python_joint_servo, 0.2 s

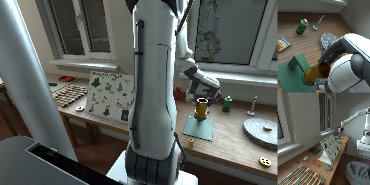R joints -5 1 124 -63 59 80, 543 -74 982, -2 -1 -100, 48 -88 0, 42, tips 21 37 176, 34 100 178, 9 100 177, -14 57 85, -30 58 77. Torso joints 503. Base. Camera -169 -95 1397, 78 42 -46, 44 -90 -7
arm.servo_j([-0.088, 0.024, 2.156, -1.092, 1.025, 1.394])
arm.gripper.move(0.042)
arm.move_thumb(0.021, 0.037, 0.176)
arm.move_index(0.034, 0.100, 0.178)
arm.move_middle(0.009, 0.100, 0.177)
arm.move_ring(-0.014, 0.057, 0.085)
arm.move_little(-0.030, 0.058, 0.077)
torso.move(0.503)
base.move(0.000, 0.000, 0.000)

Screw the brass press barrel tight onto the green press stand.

arm.servo_j([-0.122, 0.170, 1.980, -1.100, 1.376, 1.562])
arm.gripper.move(0.027)
arm.move_thumb(0.023, 0.056, 0.172)
arm.move_index(0.033, 0.089, 0.176)
arm.move_middle(0.009, 0.089, 0.174)
arm.move_ring(-0.014, 0.058, 0.083)
arm.move_little(-0.030, 0.058, 0.076)
